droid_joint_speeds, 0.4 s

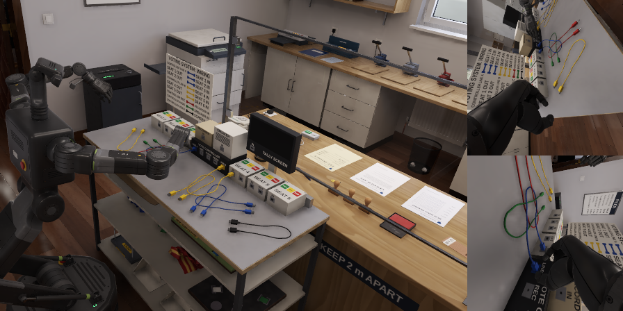R joints 88 37 -86 77 97 -33 -72, 676 -116 939, 70 2 -72, 0 100 2, 16, tips 17 25 124, 15 68 126, 7 43 66, -10 41 59, -22 41 53. L joints 116 80 -99 96 111 -59 -62, 507 410 1033, 42 18 -89, -39 92 0, 11, tips 15 -28 124, 15 -64 124, 6 -44 73, -10 -40 65, -21 -39 59. Torso joints 250. Base. Camera -458 -1571 1941, 62 61 -49, 73 -67 9

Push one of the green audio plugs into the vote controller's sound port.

[0.15, 0.50, 0.12, 0.34, 0.33, -0.46, -0.07, 0.79, -0.001, 0.003, 0.000, 0.000, 0.000, 0.000, -0.001, 0.004, 0.013, 0.000, 0.001, 0.002, 0.001, -0.002, 0.012, -0.05, 0.09, -0.09, 0.41, -0.98, 0.30, 1.11, 0.85, 0.000, 0.000, 0.000, 0.000, 0.000, 0.000, 0.000, 0.000, 0.000, 0.000, 0.000, 0.000, 0.000, 0.000, 0.000, -0.001, -0.001, 0.000, 0.000]
